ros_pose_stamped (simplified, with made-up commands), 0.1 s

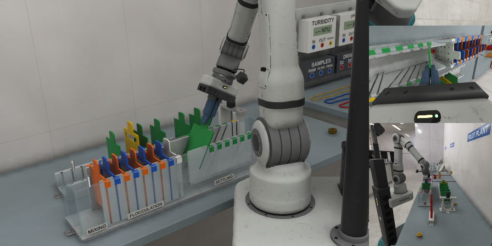R 251 -236 994, 38 33 -87, 66 56 50, 3. Base. Camera 138 931 1422, 14 -93 -35, -99 -13 -7
pose: {position: {x: 0.2512, y: -0.2355, z: 0.9938}, orientation: {x: 0.404, y: 0.878, z: 0.235, w: 0.107}}
gripper: {position: 0.0031}
base: {forward: 0.0000, left: 0.0000, turn_left: 0.000}

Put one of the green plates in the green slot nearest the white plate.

pose: {position: {x: 0.2611, y: -0.2266, z: 0.9696}, orientation: {x: 0.405, y: 0.877, z: 0.235, w: 0.107}}
gripper: {position: 0.0001}
